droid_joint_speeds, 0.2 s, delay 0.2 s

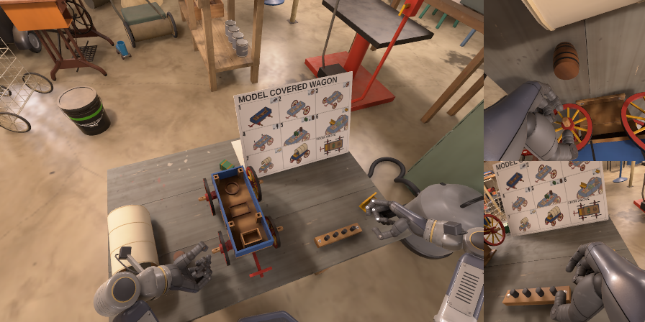R joints 91 13 -46 99 68 -94 -8, 400 -293 68, 6 76 -64, 100 -9 -1, 20, tips 17 22 107, 17 71 108, 7 43 75, -10 40 66, -22 39 59. L joints 67 1 -35 111 54 -112 120, 388 167 75, 52 -85 -8, 26 6 96, 20, tips 16 -22 107, 17 -71 108, 6 -43 74, -10 -41 65, -21 -39 58. Torso joints 535. Base. Camera 204 122 731, 57 -10 -81, -16 -99 2

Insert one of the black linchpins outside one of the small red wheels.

[0.00, 0.00, 0.00, 0.01, 0.00, 0.00, 0.00, 0.79, 0.000, 0.000, 0.000, 0.000, 0.000, 0.000, 0.000, 0.000, 0.000, 0.000, 0.000, 0.000, 0.000, 0.000, 0.000, 0.00, 0.01, 0.00, 0.00, 0.01, -0.01, 0.01, 0.80, 0.000, 0.000, 0.000, 0.000, 0.000, 0.000, 0.000, 0.000, 0.000, 0.000, 0.000, 0.000, 0.000, 0.000, 0.000, 0.000, 0.000, 0.000, 0.00]
